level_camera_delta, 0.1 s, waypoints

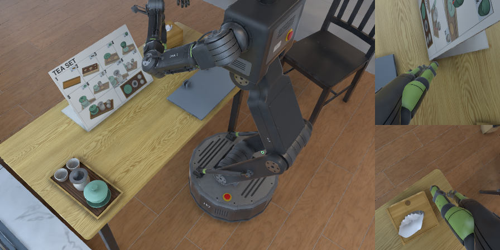R -58 939 1530, -25 74 -62, 28 67 69, 34, tips 67 97 76, 26 142 99, 5 151 104, -18 144 99, -38 119 90. L -124 992 1309, 15 74 65, 17 -67 72, 29, tips 56 -104 75, 27 -143 97, 4 -153 102, -18 -145 97, -39 -120 88. Base. Camera 1158, 1 78 62, 100 -1 0

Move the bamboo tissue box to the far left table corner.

R500499499500500501496t489506499i500502498m500502498r500501499l499503496 L500500499500500500501t500500500i500500500m500500500r500500500l499498496 B500500500
